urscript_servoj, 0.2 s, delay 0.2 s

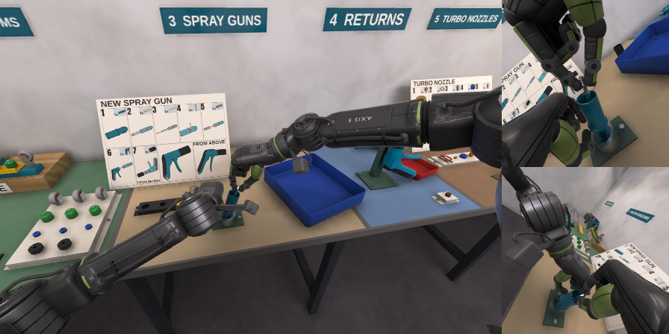R joints 118 36 -131 89 -8 31 106, 537 -72 914, 10 29 -95, 27 92 30, 0, tips 15 38 124, 16 55 125, 7 45 63, -10 43 56, -22 41 51. L joints 58 17 -67 101 12 -80 65, 561 -17 822, 31 -7 -95, -94 11 -32, 4, tips 17 -33 107, 18 -61 108, 7 -43 74, -10 -40 66, -21 -39 59. Torso joints 298. Base. Head -11 35. Camera 109 -18 1284, 80 -16 -58, -20 -98 0
servoj([2.0632, 0.6220, -2.2931, 1.5595, -0.1395, 0.5461, 1.8442]) # right
rq_move(255) # right
set_thumb([0.015, 0.038, 0.124]) # right
set_index([0.016, 0.055, 0.125]) # right
set_middle([0.007, 0.045, 0.063]) # right
set_ring([-0.010, 0.043, 0.056]) # right
set_little([-0.022, 0.041, 0.051]) # right
servoj([1.0204, 0.2891, -1.1763, 1.7615, 0.2109, -1.3982, 1.1281]) # left
rq_move(244) # left
set_thumb([0.017, -0.033, 0.107]) # left
set_index([0.018, -0.061, 0.108]) # left
set_middle([0.007, -0.043, 0.074]) # left
set_ring([-0.010, -0.040, 0.066]) # left
set_little([-0.021, -0.039, 0.059]) # left
set_torso([0.298])
set_base([0.000, 0.000, 0.0000])
set_head([-0.1993, 0.6196])

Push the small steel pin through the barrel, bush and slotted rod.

rq_move(254) # right
set_thumb([0.016, 0.046, 0.121]) # right
set_index([0.018, 0.046, 0.122]) # right
set_ring([-0.010, 0.043, 0.055]) # right
set_little([-0.021, 0.041, 0.051]) # right
servoj([1.0449, 0.2909, -1.1847, 1.7674, 0.2297, -1.4112, 1.1370]) # left
rq_move(243) # left
set_thumb([0.019, -0.033, 0.107]) # left
set_middle([0.007, -0.044, 0.074]) # left
set_ring([-0.010, -0.041, 0.066]) # left
